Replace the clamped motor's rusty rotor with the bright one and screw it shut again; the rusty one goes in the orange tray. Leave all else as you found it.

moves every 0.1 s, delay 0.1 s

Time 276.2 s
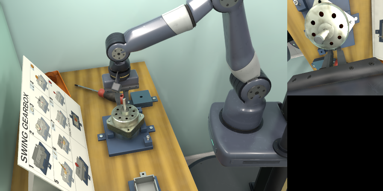C540 R478680452500600500406500467014e553584465

R501499501500493500500
R502499501500526500500
R503499502500544500500
R503499501500547500500
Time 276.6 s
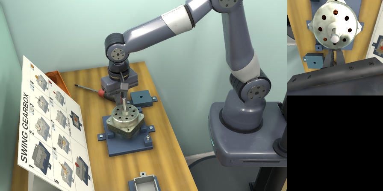C540 R478680452500600500411500454010e553584465

R503499501500547501497
R502499501500540501504
R501499501500509500500
R500500500500473499500
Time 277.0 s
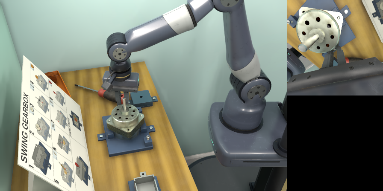C540 R479680452499600500402499519014e554583465

R499500500500457500500
R498500500500453500500
R498499500500453500500
R499499500500460500493
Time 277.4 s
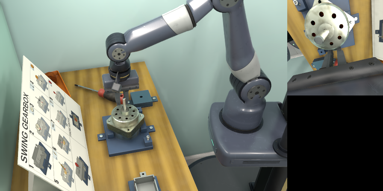C540 R478680452500600500406500467014e553584465

R501499500500491500500
R502500501500527500500
R503500502500544500500
R503500501500547500500
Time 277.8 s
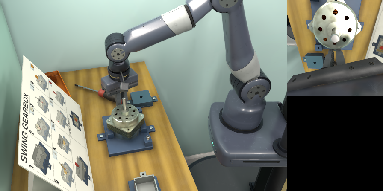C540 R478680452500600500411500454010e553584465

R503500501500548500497
R502500500500541500504
R501500500500507500500
R500499501500473500500
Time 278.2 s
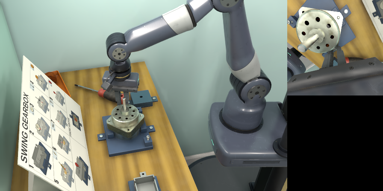C540 R479680452500600500402500519014e554584465

R499499501500456500500
R498499500500453500500
R498500499499453500500
R499500500499461500493
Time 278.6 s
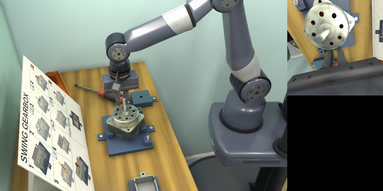C540 R478680452500600500406500466014e553584465

R500499501500492500500
R502499501500527500500
R503499502500544500500
R503499501501547500500
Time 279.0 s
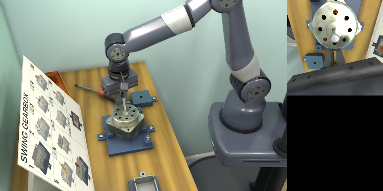C540 R478680452500600500411500454010e553584465

R503499501501547500497
R502499500500540500504
R501499500500508500500
R499499501500473500500
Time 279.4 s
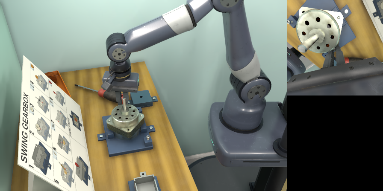C540 R479680452500600500402500519010e554584465

R499500501500457500500
R498500500499453500500
R499499500499453500500
R499499500500460500493
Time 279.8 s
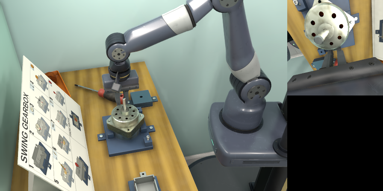C540 R478680452500600500406500467014e553584465

R500499500500491500500
R502500501500527500500
R503500501500544500500
R503500501500547500500
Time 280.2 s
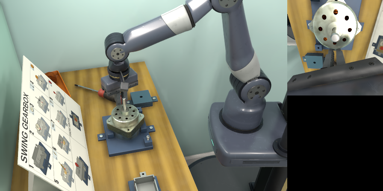C540 R478680452500600500411500454010e553584465

R503500501500547500497
R503500500500541500504
R501500500500508500500
R499499500500473500500
